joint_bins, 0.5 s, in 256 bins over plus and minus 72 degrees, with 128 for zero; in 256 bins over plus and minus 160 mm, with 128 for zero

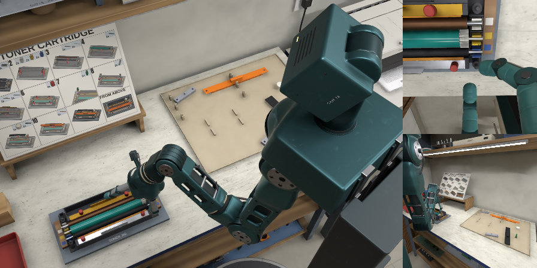R joints -22 3 128 13 -92 164, 387 149 88, 1 -1 -100, -73 -68 0, 90, tips 0 -117 131, 18 11 152, -19 11 152. Torso joints 660. Base. Camera -147 478 1252, 42 -42 -80, -68 -73 3

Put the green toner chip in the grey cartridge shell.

175 123 135 149 117 103 159 128 128 128 128 128 128 128 128 128 128 128 128 128
